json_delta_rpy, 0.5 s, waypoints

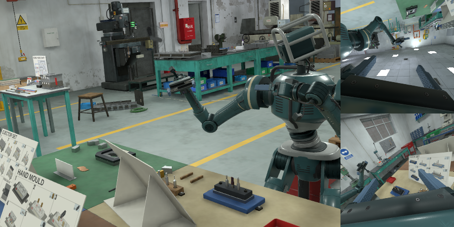R 376 -435 405, 77 64 -7, 60 -76 -25, 110. L 446 41 432, -29 -95 -7, 88 -30 37, 110. Base. Camera 1724 664 703, -73 -64 -23, -64 76 -9

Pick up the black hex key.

{"right": {"position": {"x": 0.1, "y": 0.0, "z": 0.1}}, "left": {"position": {"x": 0.0, "y": 0.0, "z": 0.1}}, "base": {"forward": 83.6, "left": -70.5, "turn_left": -5.1}}
